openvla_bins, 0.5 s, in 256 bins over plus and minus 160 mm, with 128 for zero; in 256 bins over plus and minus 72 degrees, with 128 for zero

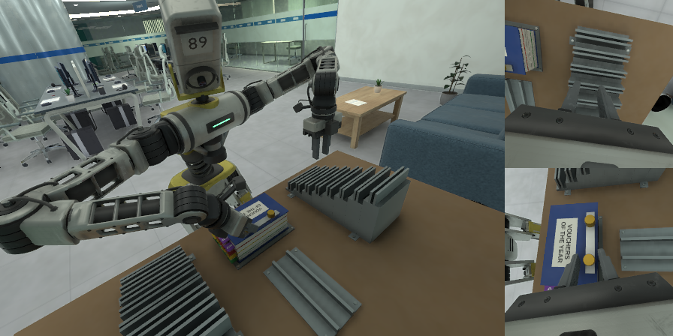R -13 149 590, 50 38 78, 73 28 -62, 34. L 214 -48 704, 11 83 54, 84 -37 40, 32. Base. Camera 544, -11 -84 -54

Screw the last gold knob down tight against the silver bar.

128 128 129 99 107 139 79 128 128 128 128 128 128 74 128 128 128
